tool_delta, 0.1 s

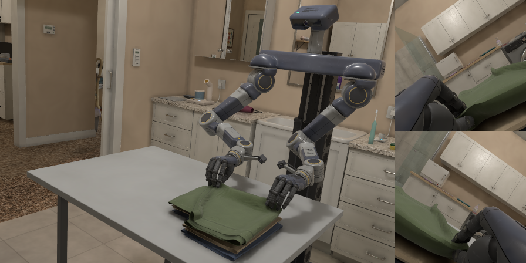R 113 456 1196, -32 74 -59, -48 -66 -58, 2, tips 12 36 123, 22 52 126, 8 55 126, -13 48 122, -28 49 109. L 274 454 1065, -51 74 -43, 47 66 58, 1, tips 22 -34 125, 21 -53 126, 6 -49 125, -12 -43 120, -28 -49 109. Base. Camera 1326, 2 22 97, 100 -9 0

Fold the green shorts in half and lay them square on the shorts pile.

R500494500502500500498t508537480i496473486m498487493r500499500l500500500 L500507500499500500499t499458477i497527487m499511494r501502499l500499500 B500500500
